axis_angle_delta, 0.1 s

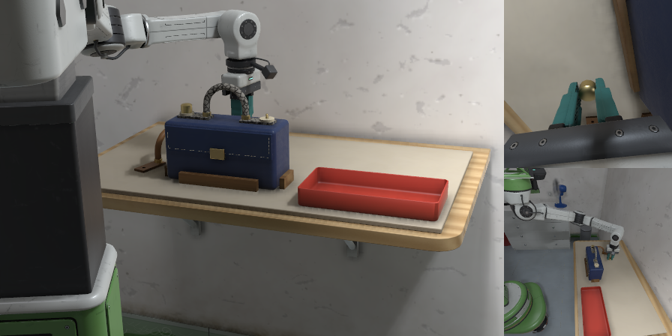R 826 -291 103, 0 0 -100, -83 55 0, 24. Base. Camera -962 -239 595, 95 -4 -32, -5 -100 -3

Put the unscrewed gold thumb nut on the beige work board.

position: 0.0 -0.1 -4.6; rotation: -0.03 -0.01 -1.00 3.0; gripper: 0.0
base: 0.0 0.0 0.0
